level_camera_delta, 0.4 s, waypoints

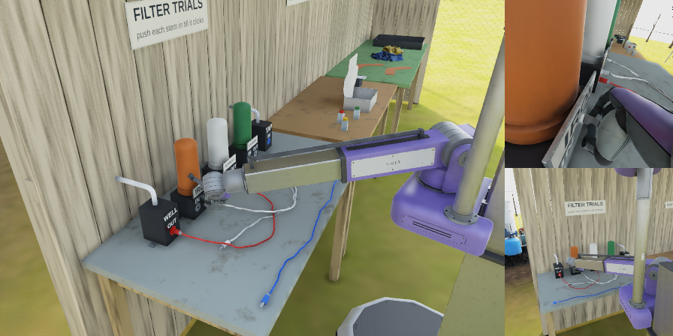R -170 807 1191, -41 89 21, 46 0 89, 0, tips 14 38 101, 19 62 103, 7 32 70, -8 29 63, -17 31 56. Base. Camera 837, 0 48 88, 100 1 0

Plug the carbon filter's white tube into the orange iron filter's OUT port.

R497500500500497499501t509526479i508471475m500500500r500499498l501500500 B500500500
